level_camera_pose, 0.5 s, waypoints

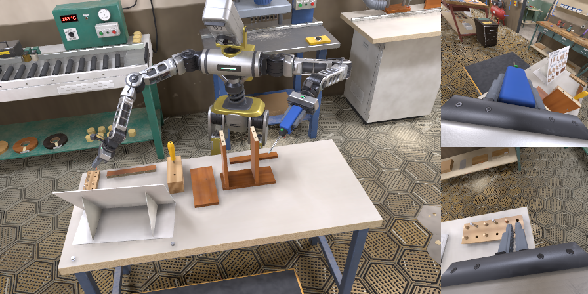R -697 1119 1345, -69 72 -11, -17 -1 99, 6. L 213 789 1144, -60 40 -69, -76 -1 65, 42. Base. Camera 1194, -4 62 79, 100 7 0
R326780586431572489483499599006 L553697536440540431424499565042 B500500500

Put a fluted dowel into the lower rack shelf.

R356763576458585468432494573000 L553697536440540431424499565032
